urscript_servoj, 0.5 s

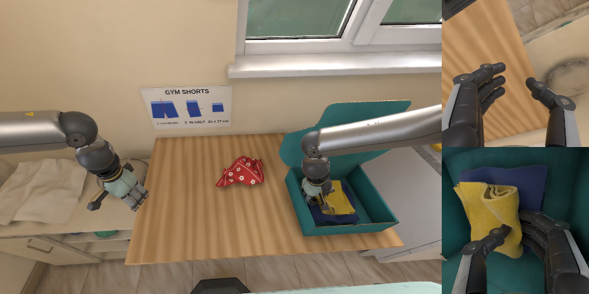R joints 101 44 -138 110 -70 -17 65, 436 -401 59, 1 -40 -91, 0 91 -40, 15, tips 0 -16 145, 23 15 146, 0 16 147, -23 14 146. L joints 110 54 -125 124 -67 -1 37, 426 274 148, 0 0 -100, 49 87 0, 32, tips 0 26 145, 23 -24 147, 0 -24 147, -23 -24 147. Torso joints 831. Base. Camera 133 -5 716, 66 -4 -75, -6 -100 0
servoj([1.7589, 0.7683, -2.4160, 1.9163, -1.2220, -0.2975, 1.1307]) # right
rq_move(226) # right
set_thumb([0.000, -0.016, 0.145]) # right
set_index([0.023, 0.015, 0.146]) # right
set_middle([0.000, 0.016, 0.147]) # right
set_ring([-0.023, 0.014, 0.146]) # right
servoj([1.9211, 0.9377, -2.1893, 2.1564, -1.1779, -0.0100, 0.6370]) # left
rq_move(190) # left
set_thumb([0.000, 0.026, 0.145]) # left
set_index([0.023, -0.024, 0.147]) # left
set_middle([0.000, -0.024, 0.147]) # left
set_ring([-0.023, -0.024, 0.147]) # left
set_torso([0.831])
set_base([0.000, 0.000, 0.0000])

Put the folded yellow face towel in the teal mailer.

servoj([1.7594, 0.9431, -2.3168, 1.9361, -1.1782, -0.2564, 0.9613]) # right
rq_move(199) # right
set_thumb([0.000, -0.024, 0.145]) # right
set_index([0.023, 0.021, 0.147]) # right
set_middle([0.000, 0.021, 0.147]) # right
set_ring([-0.023, 0.021, 0.147]) # right
servoj([1.9293, 0.9393, -2.1860, 2.1599, -1.1850, -0.0022, 0.6396]) # left
set_index([0.023, -0.024, 0.146]) # left
set_middle([0.000, -0.024, 0.146]) # left
set_torso([0.828])
set_base([0.000, 0.000, -0.0004])
